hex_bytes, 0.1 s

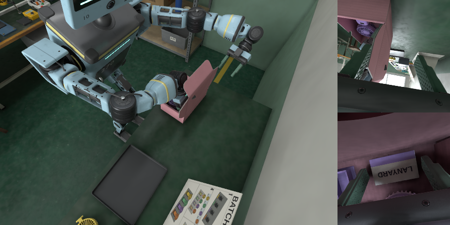R 118 790 496, 29 93 -23, -61 -1 -80, 87. L 325 639 645, -56 65 -52, 68 0 -73, 72. Base. Camera 1596, 2 86 51, 100 -2 0

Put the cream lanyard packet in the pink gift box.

7FC7FF6F180080080034A800800800800800800577800800800
